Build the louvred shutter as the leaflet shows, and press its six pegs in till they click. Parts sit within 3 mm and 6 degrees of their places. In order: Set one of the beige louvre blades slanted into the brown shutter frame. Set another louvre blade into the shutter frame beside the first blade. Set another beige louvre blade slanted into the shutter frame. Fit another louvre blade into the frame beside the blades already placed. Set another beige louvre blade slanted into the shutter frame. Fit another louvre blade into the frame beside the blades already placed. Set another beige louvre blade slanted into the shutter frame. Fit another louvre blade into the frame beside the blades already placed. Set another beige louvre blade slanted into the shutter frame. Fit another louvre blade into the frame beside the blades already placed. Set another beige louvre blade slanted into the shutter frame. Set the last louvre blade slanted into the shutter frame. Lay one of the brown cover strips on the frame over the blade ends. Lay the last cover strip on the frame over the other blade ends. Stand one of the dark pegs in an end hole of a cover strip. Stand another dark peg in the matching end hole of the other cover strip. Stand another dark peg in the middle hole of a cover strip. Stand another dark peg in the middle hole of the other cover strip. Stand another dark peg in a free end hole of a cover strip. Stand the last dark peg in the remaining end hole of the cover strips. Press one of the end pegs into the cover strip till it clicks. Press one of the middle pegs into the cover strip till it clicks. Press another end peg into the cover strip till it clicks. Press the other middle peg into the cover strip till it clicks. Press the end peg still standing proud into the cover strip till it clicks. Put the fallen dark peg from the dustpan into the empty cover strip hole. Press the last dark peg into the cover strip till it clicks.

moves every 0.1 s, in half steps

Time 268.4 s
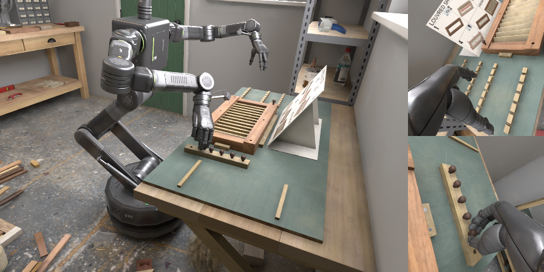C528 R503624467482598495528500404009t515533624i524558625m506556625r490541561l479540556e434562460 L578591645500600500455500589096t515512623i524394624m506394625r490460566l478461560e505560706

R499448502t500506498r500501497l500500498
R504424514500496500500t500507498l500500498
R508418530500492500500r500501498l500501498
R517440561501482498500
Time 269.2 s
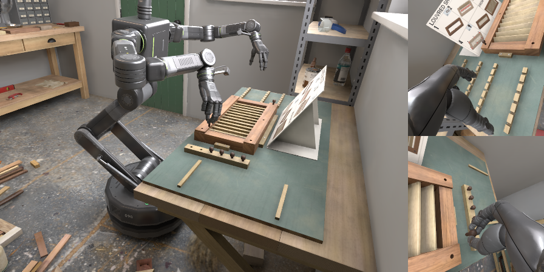C528 R511607490486599491550500413008t515533624i524558625m506556625r490542558l479541552e446558463 L578592645499600500455500589096t515512623i524394624m506394625r490460566l478461560e505560706

R530498608501468498500e572492529
R531498606501470498500t500508498r499500499e575482534
R533496607501468498500i499496499e575468539
R531498606501468498500l500501499e573474545
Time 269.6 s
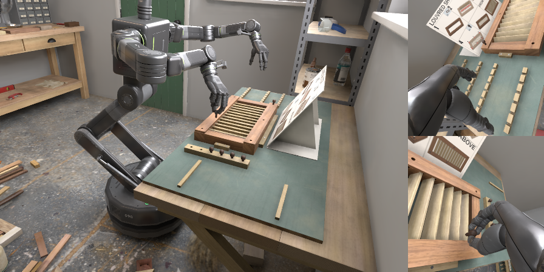C528 R518607512489599488568499427008t515534624i524558625m506556625r490543557l478541551e461555470 L578591645500600500455500589096t515512623i524394624m506394625r490460566l478461560e505560706

R529498605501468496500t501508498
R530498603501470496500
R532498604501470498500
R532498604501468498500
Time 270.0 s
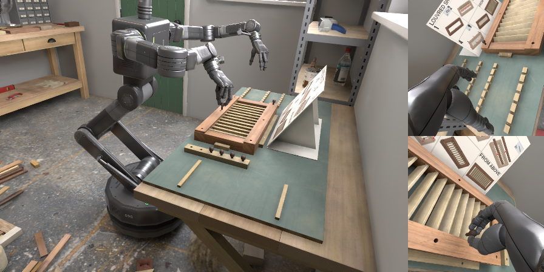C528 R525607534493599486583498444008t515534624i524558625m506556625r489543556l478542551e476553482 L578591645500600500455500589096t515512623i524394624m506394625r490460566l478461560e505560706

R531496606501468496500
R530496603501468496500
R532496604501468496500
R530498603501468498500
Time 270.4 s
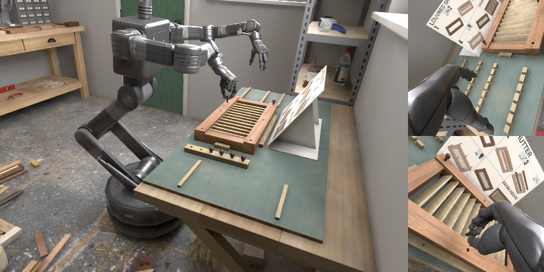C528 R532607556498599485593496465008t515534624i524558625m506556625r489543556l478542551e487553496 L578592645499600500455500589096t515512623i524394624m506394625r490460566l478461560e505560706

R530498603503468499500
R530498603503468497500
R532496604501468496500
R530498603501468496500
